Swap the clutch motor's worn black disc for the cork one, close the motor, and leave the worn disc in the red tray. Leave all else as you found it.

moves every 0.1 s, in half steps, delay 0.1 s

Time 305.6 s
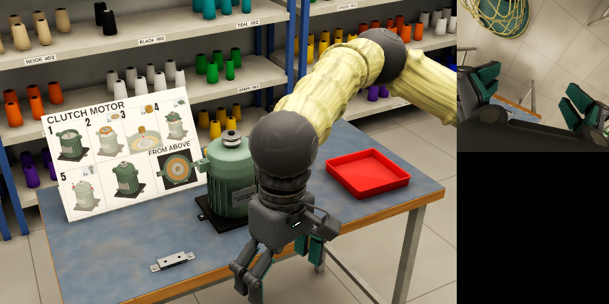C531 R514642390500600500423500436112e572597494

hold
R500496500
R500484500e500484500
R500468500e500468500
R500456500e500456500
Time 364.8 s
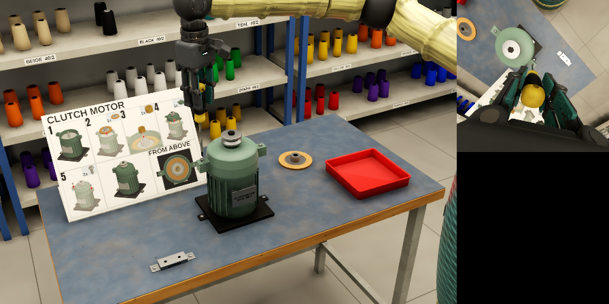C531 R479632529500600500418500443031e591589565

R495498498500602500500
R496500498500602500500
R496498498500602500500
R496498500502602501500
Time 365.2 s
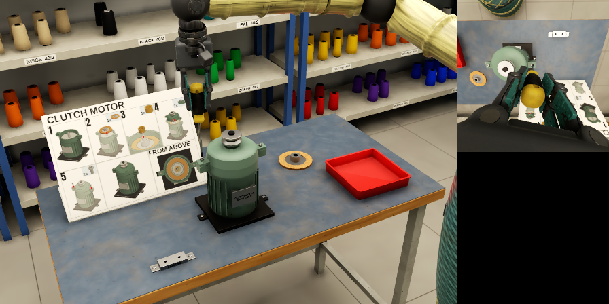C531 R478632529500600500401500516031e591585564

R496498500502604501500
R497500501500606500500e502482495
R498500504500606500500
R498500504500606500500
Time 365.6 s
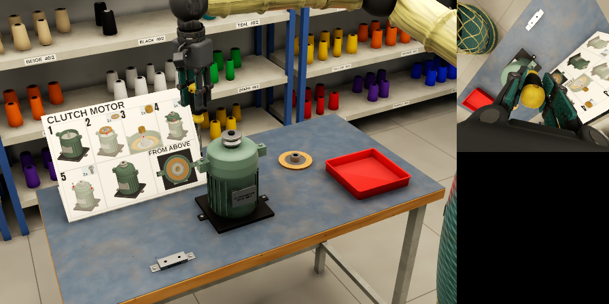C531 R477632529500600500434500575031e591581562

R498498504500606500500
R498498504502606501500e504482495
R501498503502606501500
R503498503500606500500
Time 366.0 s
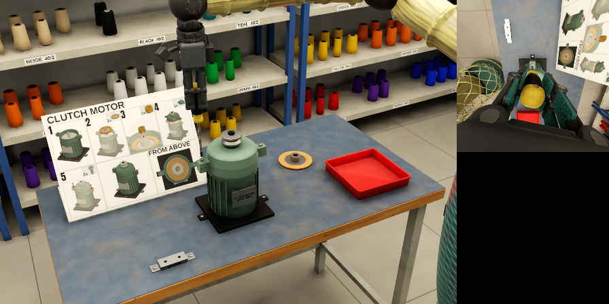C531 R477632530500600500508500600031e592576561

R503498503500606500500
R503500503500608500500
R503498503502608501500
R504498502502606501500
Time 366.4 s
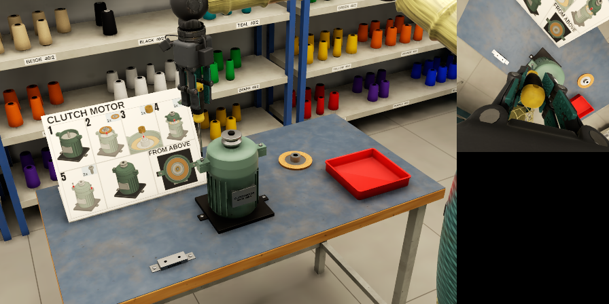C531 R477632531500600500578500563031e593569559

R504498500500606500500
R505500498500606500500e505474489
R505500498500606500500
R505500498500606500500
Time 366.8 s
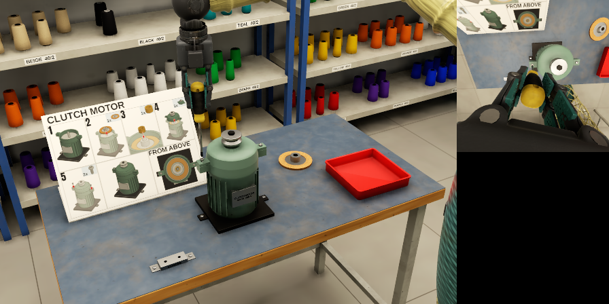C531 R478632531500600500599500489031e595563556

R503496497500606500500
R503500497500582500500
R501504498500540500500
R500510500
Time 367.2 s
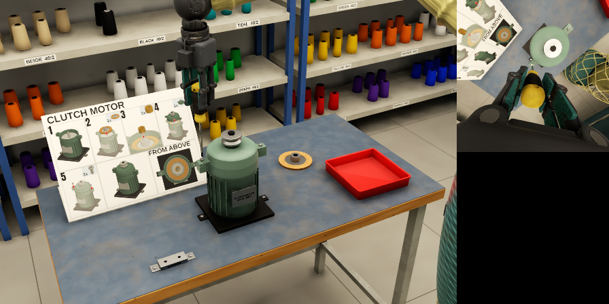C531 R479633530500600500577500437031e595557553

R500512500500502500500
R500510500500476500500
R498506499500434500500
R497506503501404498500
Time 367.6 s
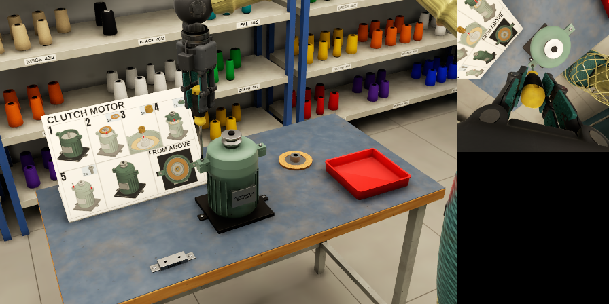C531 R479634530499600500589500454031e595560554

R497506503501392498500
R495506502500390500500e495546522
R496506500498392499500
R496506500498392499500
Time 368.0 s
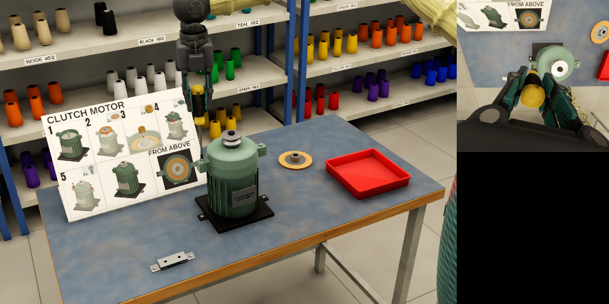C531 R478634531500600500591500541031e594568558

R495506496500392500500
R495506496500392500500
R497506497500392500500
R497506497498390499500
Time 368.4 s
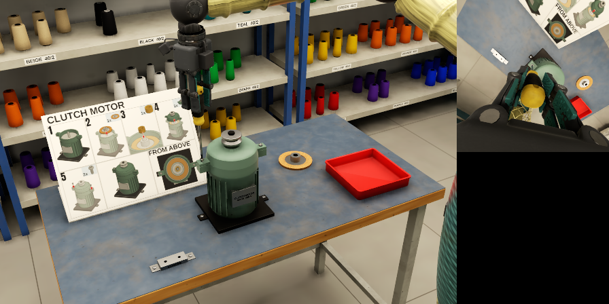C531 R477634530500600501543499590031e592573560

R498506495498390499500
R500506496498392499500
R500506496498392499500e496538514
R502506496498392499500
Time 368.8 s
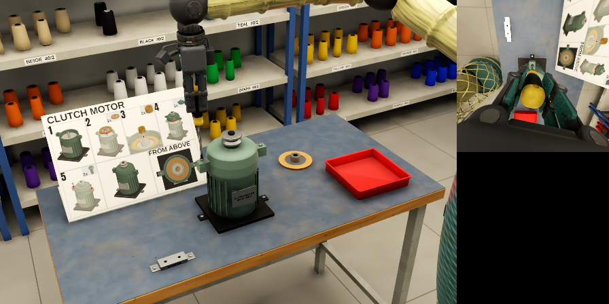C531 R477634529500600501465499594031e591579562

R502506496497392501500
R502506495498392499500
R504506495498392499500
R503506497498392499500
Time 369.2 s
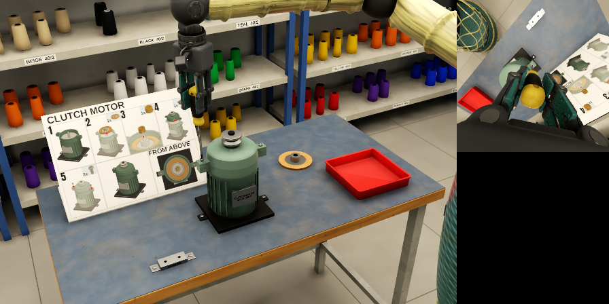C531 R477634529500600500405500531031e591584564

R504506500498394499500
R504506500498396499500
R504506502500396500500
R504506502501396498500e499524506
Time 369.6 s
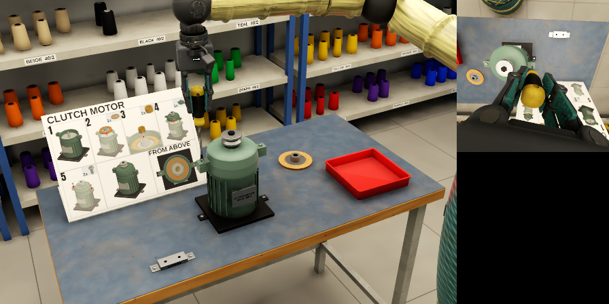C531 R478634529499600500406499465031e592588565

R503506503501396498500
R503506503500404500500
R502504501500438500500
hold
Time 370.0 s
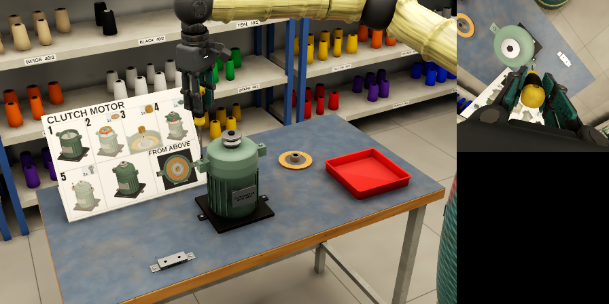C531 R479634529499600500446499416031e592591566

R500504500
hold
hold
R500492500501504498500
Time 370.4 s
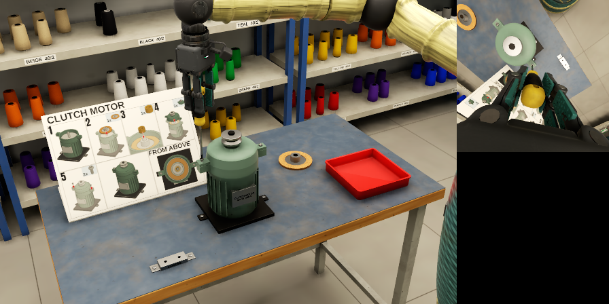C531 R479634529499600500447499415031e592591566

R500476500501512498500
R500464500500534500500
R501460498500558500500
R500454500500580500500e500472491
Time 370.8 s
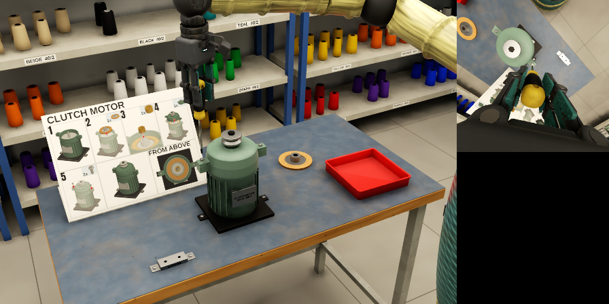C531 R479628529500600500427500431031e592587565

R500448500500594500500
R503448499500600500500
R508452501500602500500
R522466510500602500500
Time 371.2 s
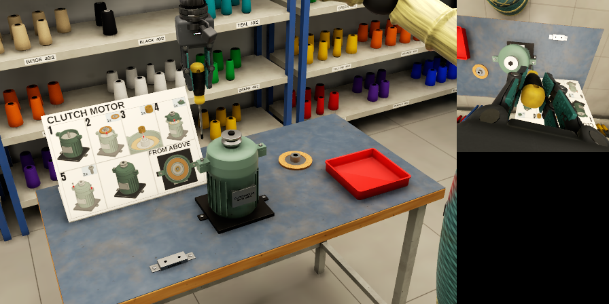C531 R480617529500600500400500498031e593578562

R536482518500604500500
R547494523500604500500
R550498525500602500500e553478520
R549498522500602500500e551482519
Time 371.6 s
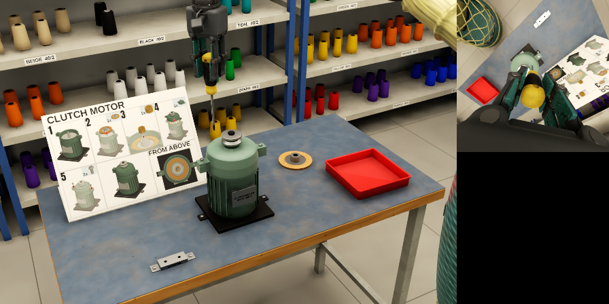C531 R489615534499600500427500568031e603572566

R549500522500604500500
R550498525500604500500
R550498525498604499500
R551498523498604499500
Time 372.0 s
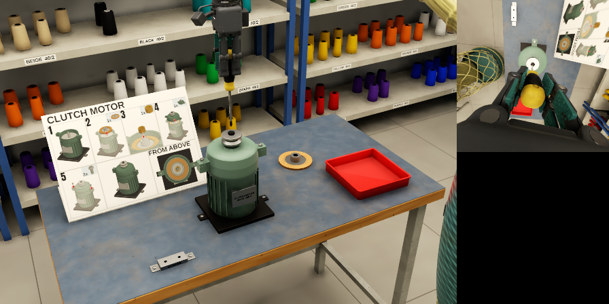C531 R499615539499600500496500600031e615566569

R549498522501604498500
R549496522501602498500e550476505
R548498524500602500500
R548502524500604500500
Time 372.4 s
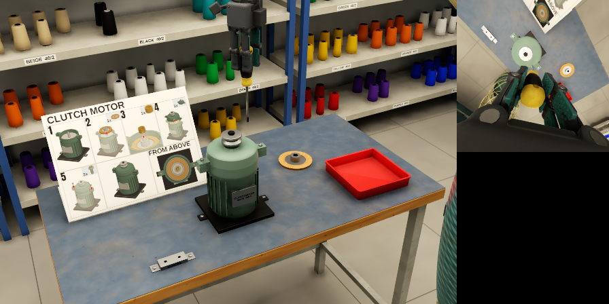C531 R512615545500600500574501567031e627561570

R547502522500604500500
R533514515501604498500
R519532506501602498500e519482493
R507546503501602498500e507488494
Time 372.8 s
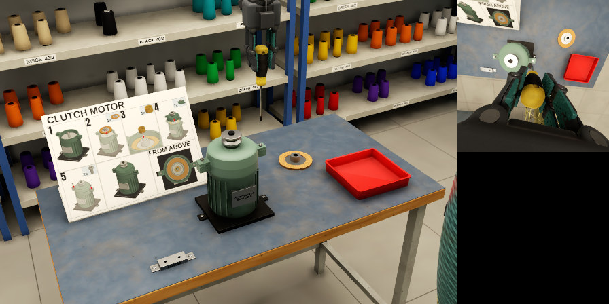C531 R518620548500600500600500496031e635555569

R501550503500600500500
R500544500500588500500
R501538498502570501500
R501534498502544501500
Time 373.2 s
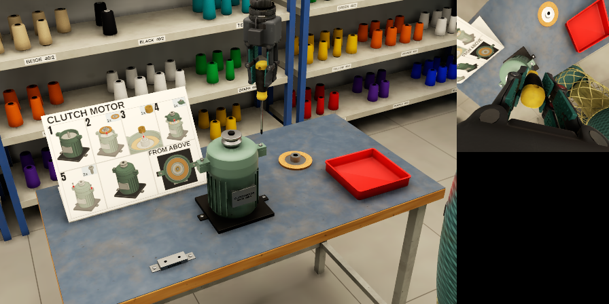C531 R518629548500600500583500444031e634552567

R500530500500522500500
R500518500500510500500
hold
hold
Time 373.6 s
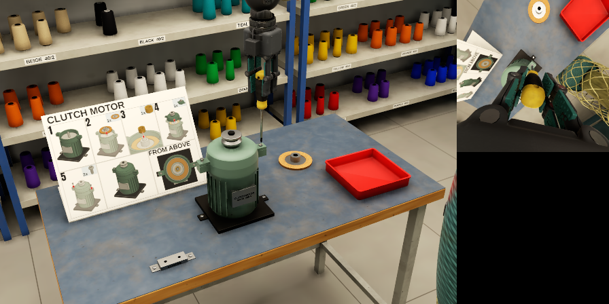C531 R518633548500600500576500435031e634552567

hold
hold
R498502499
R496504498
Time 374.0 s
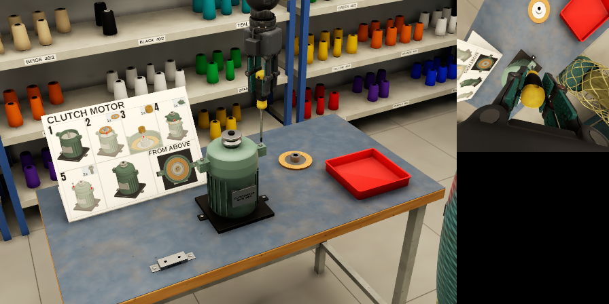C531 R518633548500600500576500435031e634552567

R496504498
hold
R501500498
R501500498
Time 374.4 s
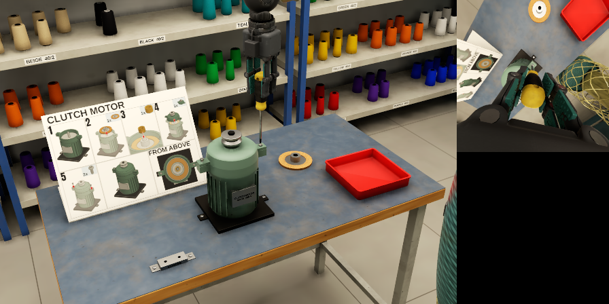C531 R518634548500600500576500435031e633552567

hold
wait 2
R500502500
R500506500
R501508498
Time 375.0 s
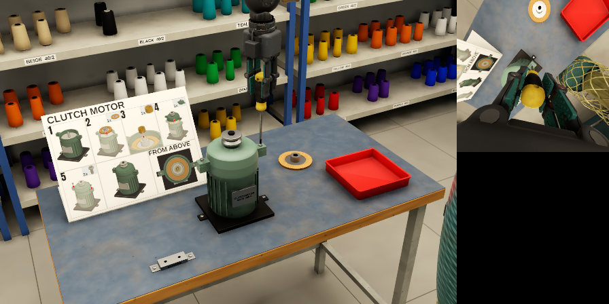C531 R518635548500600500576500435031e633552567

hold
R500504500
hold
hold
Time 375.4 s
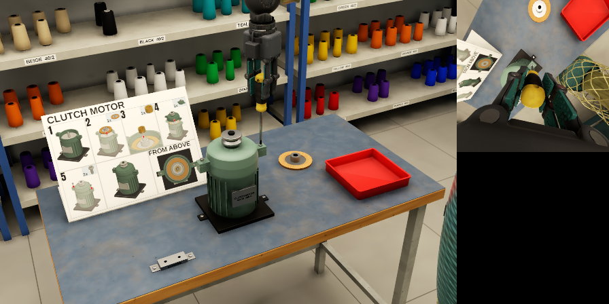C531 R518635548500600500576500435031e633553567

hold
R497504501500456500500
R495506502500410500500
R495506502500392500500
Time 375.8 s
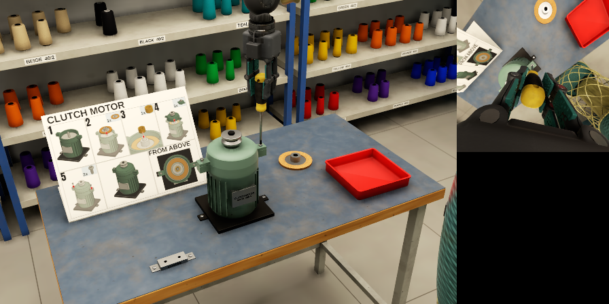C531 R517635548500600500593500463031e633556569

R496506500500392500500e498544523
R495506498500392500500
R494506499499392502500
R495506498499390502500
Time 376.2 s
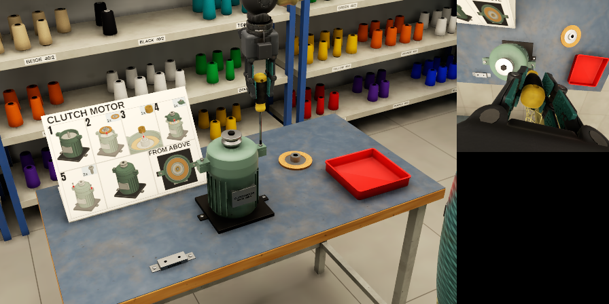C531 R516635548501600500591499541031e632564573

R495504496499390502500
R496502494499392502500
R496502494497392501500e496540518
R496502494497392501500
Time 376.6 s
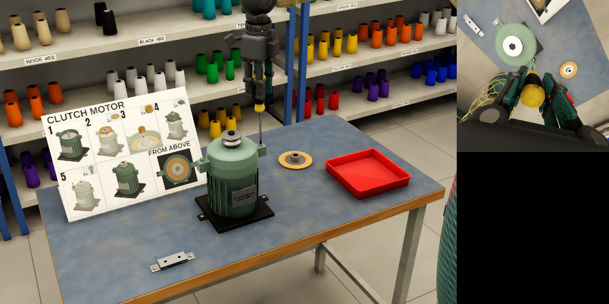C531 R516635548500600501533499595031e631570576

R498502495497400501500
R500502496498436499500
hold
hold
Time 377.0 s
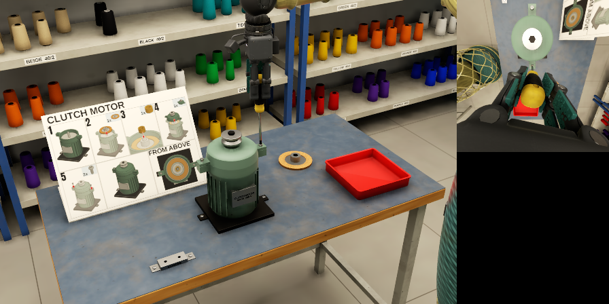C531 R515635547500600500485500599031e631574577

hold
R502504496500456500500
R502504495498410499500
R504504495498394499500e500536513
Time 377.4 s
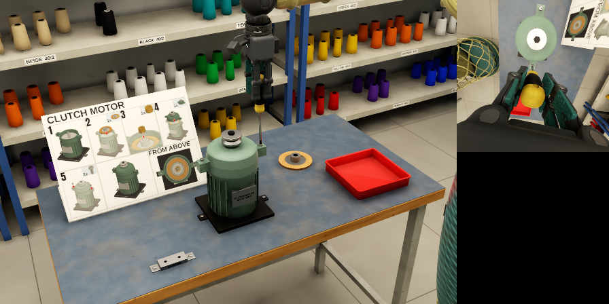C531 R516635547500600501454499589031e631576578

R504504495498394499500
R506504496498394499500
R504504495498396499500
R505504498498396499500
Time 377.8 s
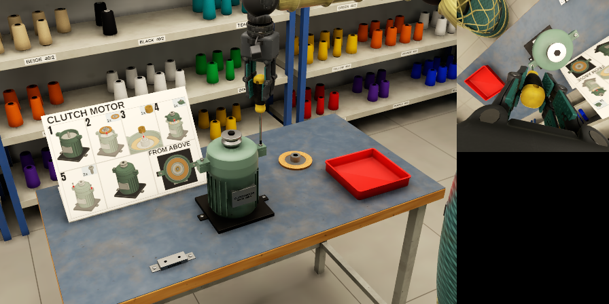C531 R517635546500600501405499530031e631581580

R505504498498396499500
R504504500498398499500e500528509
R504504500501398498500
R504504502500398500500
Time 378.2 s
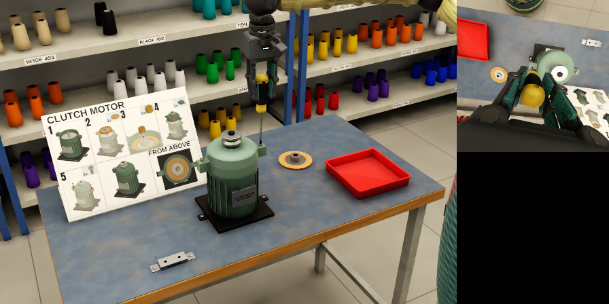C531 R518635546500600500411500455031e631586582

R504504502498398499500e501526507
R504504502498424499500
R500504500500464500500
hold
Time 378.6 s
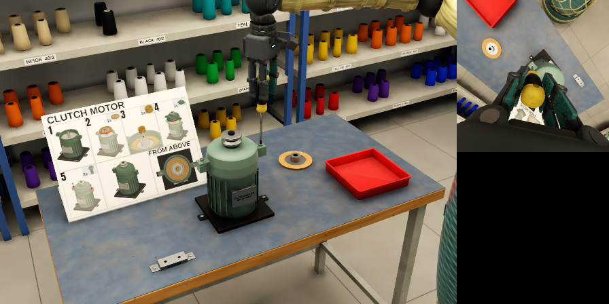C531 R518635547500600500447500415031e632589583

hold
R500502500
R500494500
R500484500498508499500
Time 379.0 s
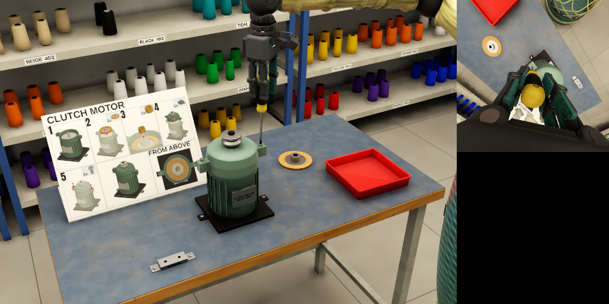C531 R518635547500600500447500415031e632589583

R497484497500544500500
R495492496502582501500
R495498496500598500500e498484495
R495500496500600500500
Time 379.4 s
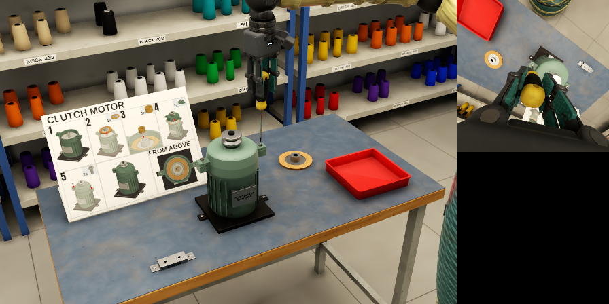C531 R518633546500600500412500452031e631585582

R495498498500600500500
R495498498500602500500
R495498498500604500500e499480493
R496498500500604500500
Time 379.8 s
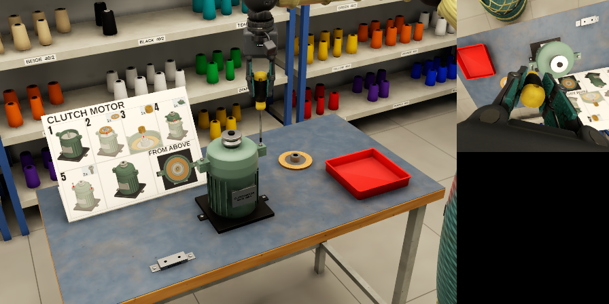C531 R517633546500600500403500526031e631580580

R494500504500604500500
R496498505502606501500
R497498503502608501500e501478492
R498498504500606500500
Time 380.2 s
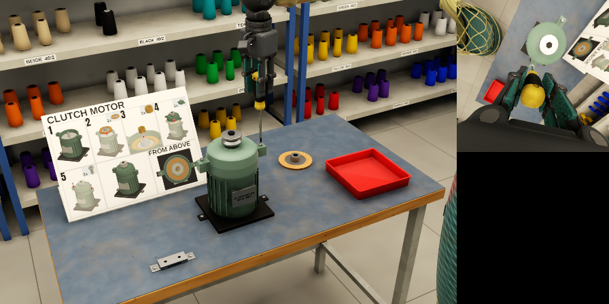C531 R516633547500600500451500587031e631575578

R499500506500606500500
R500498504500606500500
R501498503502606501500e502474490
R501498503502606501500
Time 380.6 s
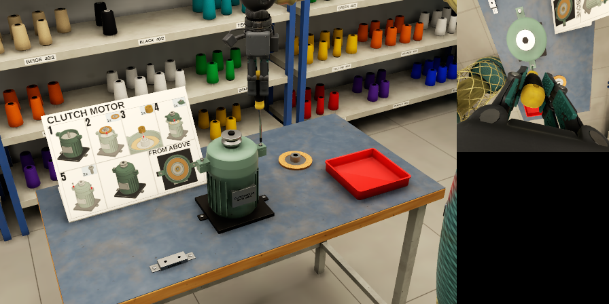C531 R516633548500600500528500596031e632569576

R503500503500606500500
R505500504500606500500
R505498502500608500500
R504496500500608500500e505468485
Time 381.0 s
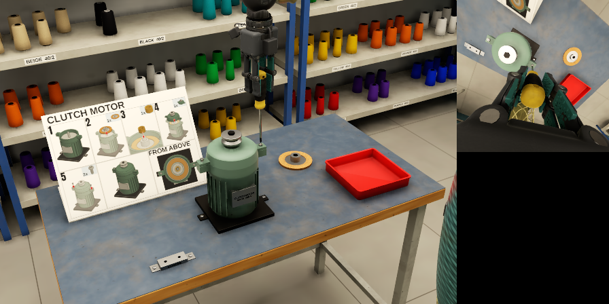C531 R516633549500600500589500546031e633562573

R504498500500606500500
R504498500500606500500
R505498498500606500500e503464479
R506498496501606498500
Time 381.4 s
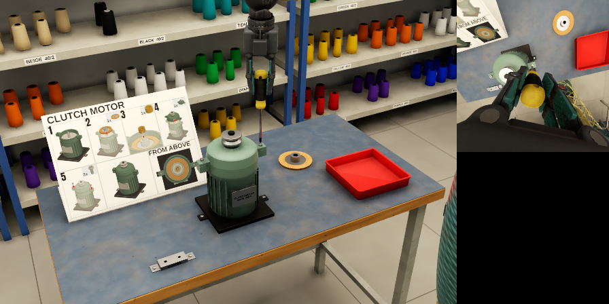C531 R518633549500600499595500468031e634555569

R503500497501582498500
R501504498500540500500
R500506500
R500504500500502500500
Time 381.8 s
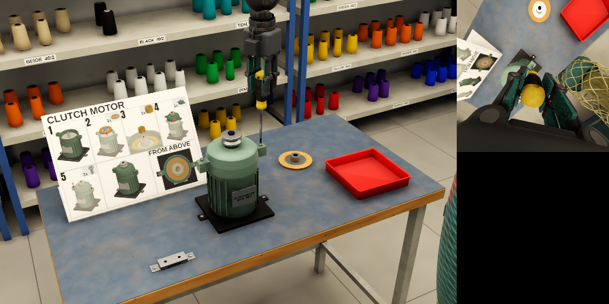C531 R518634548500600500577500436031e634551566

hold
hold
hold
hold
